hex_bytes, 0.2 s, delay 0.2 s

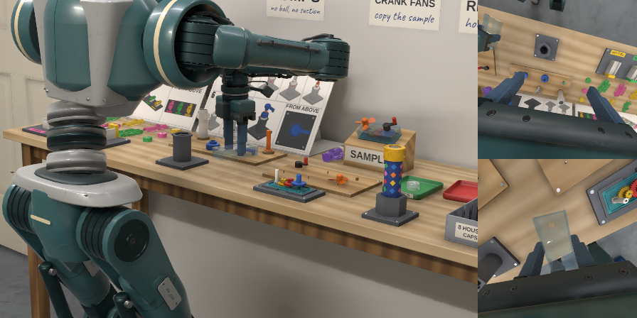R -3 479 1887, 1 100 -1, 54 -1 -84, 47. L -176 257 2069, 0 100 0, -77 0 64, 110. Base. Camera 562, 0 26 97, 100 -1 0

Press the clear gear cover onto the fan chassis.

7FF9417FB8068044A9A8C800800800800800800000800800800
